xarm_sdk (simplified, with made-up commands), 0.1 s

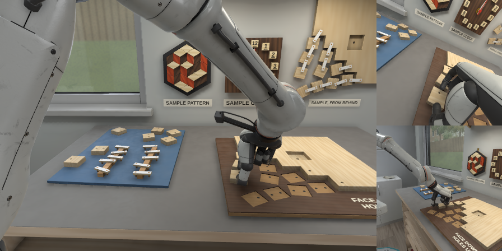R 383 -508 27, 10 15 -98, 85 -52 1, 26, tips 23 34 155, 24 98 157, 9 64 89, -15 61 80, -31 59 73. Base. Camera -145 -185 389, 90 -28 -32, -30 -95 -1
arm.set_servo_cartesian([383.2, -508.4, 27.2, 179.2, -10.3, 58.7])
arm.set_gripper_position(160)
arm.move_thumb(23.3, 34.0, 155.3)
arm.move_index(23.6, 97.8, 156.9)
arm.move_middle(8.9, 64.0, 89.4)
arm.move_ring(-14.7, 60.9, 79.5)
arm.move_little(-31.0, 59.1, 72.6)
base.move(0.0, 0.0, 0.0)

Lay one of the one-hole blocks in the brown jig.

arm.set_servo_cartesian([383.3, -508.3, 27.2, 179.2, -10.3, 58.8])
arm.set_gripper_position(154)
arm.move_thumb(23.8, 33.5, 155.3)
arm.move_middle(8.9, 64.1, 89.4)
arm.move_ring(-15.0, 61.5, 79.0)
arm.move_little(-30.3, 59.0, 72.7)
base.move(-0.1, 0.0, 0.0)
